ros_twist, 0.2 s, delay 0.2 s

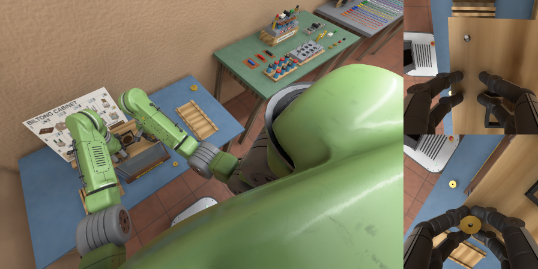R 495 -43 1013, -1 -1 -100, 77 64 -1, 1, tips 19 -9 146, 18 8 146, -18 9 146, -18 -8 145. L 500 116 1014, 1 0 -100, 100 2 1, 21, tips 18 18 146, 18 -19 146, -18 -18 147, -18 18 147. Base. Camera 84 -36 1676, 39 -27 -88, -56 -83 0

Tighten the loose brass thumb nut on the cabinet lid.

right_twist: {linear: {x: 0.000, y: 0.000, z: 0.004}, angular: {x: 0.01, y: 0.00, z: 1.35}}
right_gripper: {position: 0.022}
right_thumb: {thumb_x: 0.000, thumb_y: 0.000, thumb_z: 0.000}
right_index: {index_x: 0.000, index_y: 0.007, index_z: -0.001}
right_middle: {middle_x: 0.000, middle_y: 0.000, middle_z: 0.000}
right_ring: {ring_x: 0.000, ring_y: -0.005, ring_z: 0.001}
left_twist: {linear: {x: 0.000, y: 0.000, z: 0.000}, angular: {x: 0.00, y: 0.00, z: 0.00}}
left_gripper: {position: 0.028}
left_thumb: {thumb_x: 0.000, thumb_y: 0.000, thumb_z: 0.000}
left_index: {index_x: 0.000, index_y: 0.005, index_z: 0.000}
left_middle: {middle_x: 0.000, middle_y: 0.000, middle_z: 0.000}
left_ring: {ring_x: 0.000, ring_y: 0.000, ring_z: 0.000}
cmd_vel: {linear: {x: 0.000, y: 0.000}, angular: {z: 0.00}}
